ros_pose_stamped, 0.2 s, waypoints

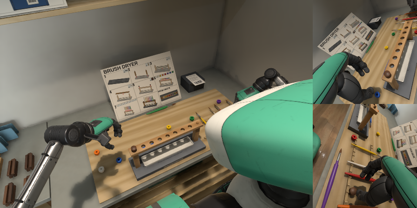R 435 -424 80, -1 2 -100, 30 95 1, 28, tips 15 26 124, 24 69 126, 6 69 125, -10 41 66, -21 39 60. L 439 222 239, 1 -20 -98, -73 67 -14, 34, tips 14 -22 124, 24 -71 125, 7 -71 125, -10 -40 63, -21 -39 58. Base. Camera -1 247 763, 68 -30 -66, -44 -89 -5
right_pose: {position: {x: 0.4354, y: -0.4242, z: 0.0795}, orientation: {x: -0.154, y: -0.988, z: -0.008, w: 0.007}}
right_gripper: {position: 0.0281}
right_thumb: {thumb_x: 0.0152, thumb_y: 0.0258, thumb_z: 0.1242}
right_index: {index_x: 0.0236, index_y: 0.0685, index_z: 0.1258}
right_middle: {middle_x: 0.0062, middle_y: 0.0691, middle_z: 0.1253}
right_ring: {ring_x: -0.0099, ring_y: 0.0405, ring_z: 0.0661}
right_little: {little_x: -0.0215, little_y: 0.0392, little_z: 0.0596}
left_pose: {position: {x: 0.4390, y: 0.2225, z: 0.2392}, orientation: {x: 0.396, y: -0.913, z: 0.093, w: 0.033}}
left_gripper: {position: 0.0336}
left_thumb: {thumb_x: 0.0144, thumb_y: -0.0223, thumb_z: 0.1240}
left_index: {index_x: 0.0236, index_y: -0.0710, index_z: 0.1251}
left_middle: {middle_x: 0.0065, middle_y: -0.0708, middle_z: 0.1249}
left_ring: {ring_x: -0.0098, ring_y: -0.0399, ring_z: 0.0632}
left_little: {little_x: -0.0214, little_y: -0.0393, little_z: 0.0582}
base: {forward: 0.0000, left: 0.0000, turn_left: 0.000}

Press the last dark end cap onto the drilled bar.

right_pose: {position: {x: 0.4357, y: -0.4327, z: 0.0529}, orientation: {x: -0.140, y: -0.990, z: 0.001, w: 0.004}}
right_gripper: {position: 0.0290}
right_thumb: {thumb_x: 0.0154, thumb_y: 0.0249, thumb_z: 0.1244}
right_index: {index_x: 0.0236, index_y: 0.0687, index_z: 0.1259}
right_middle: {middle_x: 0.0060, middle_y: 0.0699, middle_z: 0.1250}
right_ring: {ring_x: -0.0100, ring_y: 0.0408, ring_z: 0.0659}
right_little: {little_x: -0.0213, little_y: 0.0392, little_z: 0.0598}
left_pose: {position: {x: 0.4418, y: 0.2416, z: 0.2502}, orientation: {x: 0.374, y: -0.920, z: 0.111, w: 0.043}}
left_gripper: {position: 0.0329}
left_thumb: {thumb_x: 0.0145, thumb_y: -0.0229, thumb_z: 0.1240}
left_index: {index_x: 0.0236, index_y: -0.0707, index_z: 0.1250}
left_middle: {middle_x: 0.0061, middle_y: -0.0707, middle_z: 0.1249}
left_ring: {ring_x: -0.0098, ring_y: -0.0399, ring_z: 0.0651}
left_little: {little_x: -0.0214, little_y: -0.0392, little_z: 0.0598}
base: {forward: 0.0001, left: -0.0003, turn_left: 0.000}
